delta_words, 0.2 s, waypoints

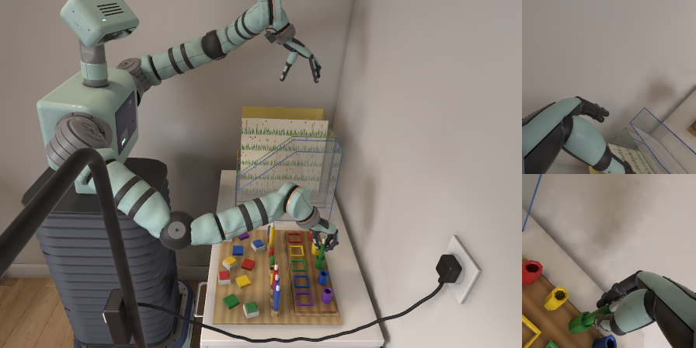R 207 694 717, 3 100 1, 100 -3 2, 7, tips 13 29 105, 21 48 106, 5 50 105. L 128 310 1006, 0 100 0, -100 0 -3, 81, tips 13 10 103, 18 -89 104, 3 -90 105. Camera 799, 3 54 84, 100 -5 0

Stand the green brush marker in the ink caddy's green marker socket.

R down 1 tipaway 0 open 3t500498500i500501500m500501500 L right 0
